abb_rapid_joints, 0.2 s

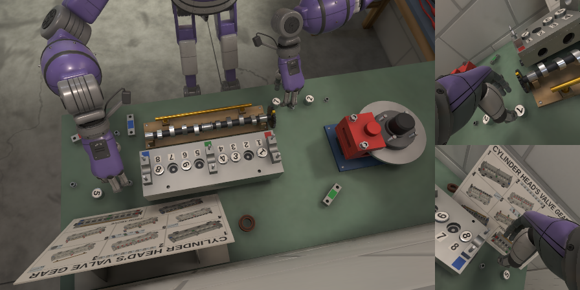R joints 72 48 -33 87 50 -77 12, 605 -331 171, 1 -7 -100, 99 11 0, 44, tips 15 18 124, 24 76 126, 6 76 125, -10 40 66. L joints 92 56 -96 136 29 -85 96, 412 159 78, 1 0 -100, -98 -17 -1, 44, tips 15 -17 124, 24 -76 125, 6 -76 125, -10 -40 66. Torso joints 471. Base. Camera 842 -148 868, -35 9 -93, 18 98 3
T_ROB_R: MoveAbsJ [72.1,48.3,-33.0,87.3,49.8,-76.8,12.1], vmax, fine, tool0;
T_ROB_R: g_MoveTo 43.5;
T_ROB_R: Set_thumb [15.3,17.7,124.1];
T_ROB_R: Set_index [23.5,76.1,125.7];
T_ROB_R: Set_middle [6.3,76.3,125.2];
T_ROB_R: Set_ring [-10.0,39.9,65.8];
T_ROB_L: MoveAbsJ [91.9,55.6,-96.2,135.5,29.1,-85.3,96.2], vmax, fine, tool0;
T_ROB_L: g_MoveTo 43.6;
T_ROB_L: Set_thumb [14.7,-17.4,124.1];
T_ROB_L: Set_index [23.5,-75.9,125.3];
T_ROB_L: Set_middle [6.1,-76.1,125.4];
T_ROB_L: Set_ring [-9.9,-39.9,65.6];
Set_torso [470.8];
Set_base [0.0,0.0,0.0];

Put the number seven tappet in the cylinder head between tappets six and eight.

T_ROB_R: MoveAbsJ [69.0,50.5,-30.5,80.5,52.3,-70.7,7.3], vmax, fine, tool0;
T_ROB_R: g_MoveTo 44.1;
T_ROB_R: Set_thumb [15.4,17.6,124.1];
T_ROB_R: Set_index [23.6,76.3,125.7];
T_ROB_R: Set_ring [-9.9,39.9,65.8];
T_ROB_L: MoveAbsJ [91.6,54.9,-95.9,135.8,29.4,-87.4,97.9], vmax, fine, tool0;
T_ROB_L: g_MoveTo 43.8;
T_ROB_L: Set_thumb [14.8,-17.2,124.1];
T_ROB_L: Set_index [23.3,-76.0,125.3];
T_ROB_L: Set_middle [6.1,-76.2,125.4];
T_ROB_L: Set_ring [-9.9,-40.0,65.4];
Set_base [0.0,-0.1,0.0];
